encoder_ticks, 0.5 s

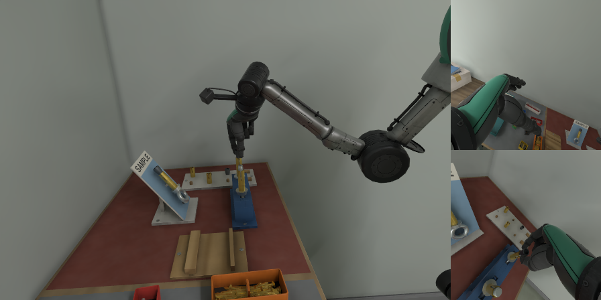R joints 26 14 10 105 -27 -110 52, 466 -443 149, 0 -1 -100, 18 -98 1, 4, tips 11 34 124, 18 61 125, 7 45 70, -10 41 62, -21 40 56. L joints 100 52 -38 131 71 -102 117, 393 118 569, 49 -63 -60, -82 -56 -8, 96, tips 15 12 123, 21 -106 124, 4 -106 125, -13 -107 122, -28 -104 102. Torso joints 308. Base. Camera 532 255 398, -4 -94 -33, -100 7 -7
2343,2210,2166,3238,1745,791,2639,4,11,34,124,18,61,125,7,45,70,-10,41,62,-21,40,56,3181,2645,1621,3537,2852,889,3379,96,15,12,123,21,-106,124,4,-106,125,-13,-107,122,-28,-104,102,308,0,0,2048

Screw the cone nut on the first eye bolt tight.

2344,2210,2166,3238,1745,791,2639,11,16,30,123,15,67,126,7,45,70,-10,41,62,-21,40,56,3181,2645,1620,3537,2852,889,3379,96,15,12,123,21,-106,124,4,-106,125,-13,-107,122,-28,-104,102,308,0,0,2048
